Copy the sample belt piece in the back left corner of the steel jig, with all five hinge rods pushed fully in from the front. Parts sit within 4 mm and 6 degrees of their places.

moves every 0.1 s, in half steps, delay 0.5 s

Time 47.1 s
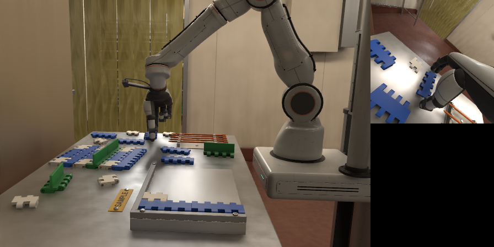C511 R465573587500600501493499600114t521499676i534634678m509634678r486557594l470555584e554450531

Rt501516500i499492500m500494499r500500496
Rt501516500i499490500m500492500r500500496l501501496
R502488494r500500496l501501496
R506466483500496500500r499500496
R511448457500488500500r499501496l500501497
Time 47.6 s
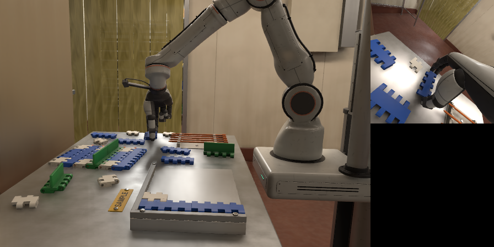C511 R465573587500600501493499600098t521507676i534626678m509626678r486557594l470555584e554450531

R521442425500480500500m500493499r500501496l500501497
R528448399500474500500
R532460388498472499500r500501496l500501497
R531472384498470499500
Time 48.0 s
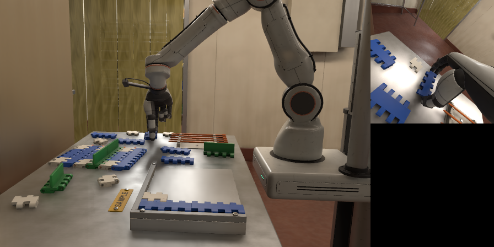C511 R465572586500600500493500600095t521509677i533625678m509625678r486557588l470556579e555450531

R532478382498470499500
R532484382496470499500r499502499l500501499
R533488380496468499500
R532490382496468499500
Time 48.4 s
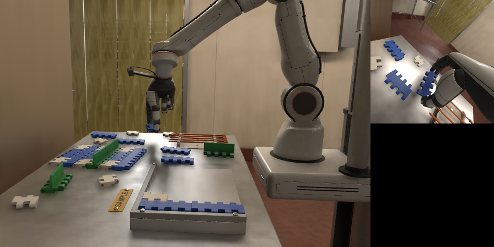C511 R469561571500600501479499598094t521509677i533625678m509625678r486557583l470557575e569445525

R531492379495468496500r500502499
R531496379495470496500
R530498381494470498500
R531498379494468498500
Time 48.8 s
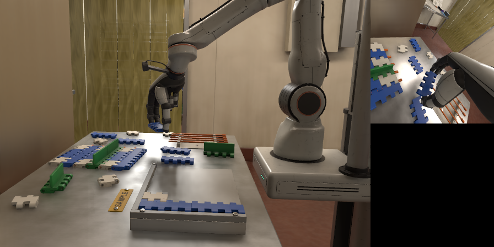C511 R476556545499600502457498590094t521509677i533625678m509625678r486558581l469559573e585443521

R533498380497468497500
R533502380497468497500
R530504381494468498500
R531504379495468496500
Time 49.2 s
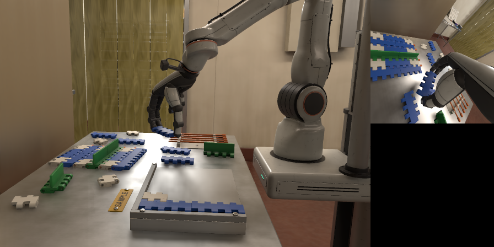C511 R483554518499600502438498578094t521509677i533625678m509625678r486561580l469559572e595443524

R531504379495468496500
R528506381494470498500
R530508381496470499500
R531508379497468497500
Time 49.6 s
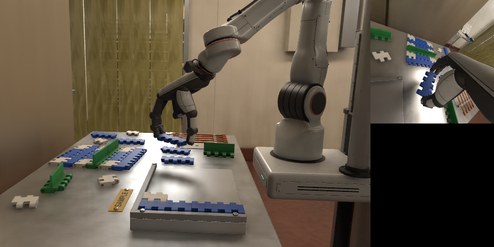C511 R490554492499600502421497561094t521509677i533625678m509625678r486561580l469559572e595443526

R532510377497468497500
R530512383494468498500
R528514387494470498500
R524516404496474499500
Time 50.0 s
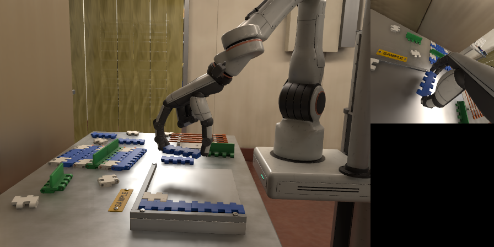C511 R496555465499600502409498541094t521509677i533625678m509625678r486561580l469559572e590443523

R518516432496482499500
R512512462496490499500
R503504486
hold
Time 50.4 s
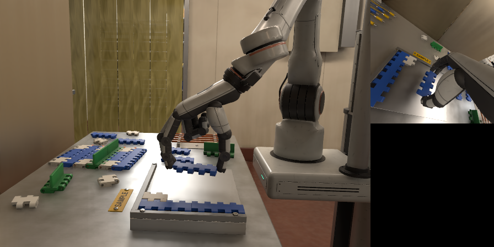C511 R503558439499600502402499519094t521509677i533625678m509625678r486561580l469559572e584443514

R499498502
hold
R497504501498500499500
R495516502496500499500t499516499i500492500
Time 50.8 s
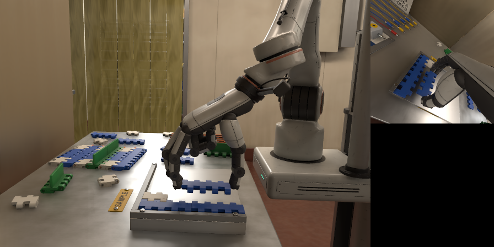C511 R508561423500600502400500505094t521509677i533625678m509625678r486561580l469559572e580444505

R497522503
R499522502
R500516500
Rt502515500
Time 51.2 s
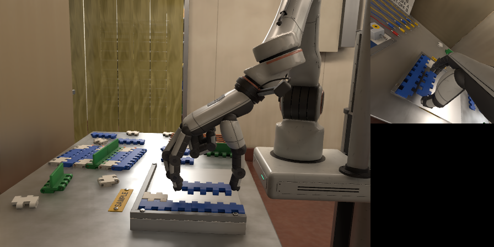C511 R508561422500600500400500505094t521509677i533625678m509625678r486561580l469559572e580444505

hold
hold
hold
Rt501512500i500494500m500495500
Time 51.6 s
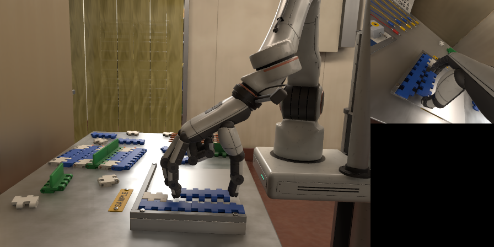C511 R507566422501600499400501505094t520509676i534624678m509625678r486561580l469559572e579445504

Rt500504500i500498500m500498500
Rt500499500i500501500m500501500
Rt500499500i500501500
Rt500499500i500502500m500502500
Rt500498500i500503500m500503500
Rt500497500i500504500m500505500
Rt500497500i500502500m500505500
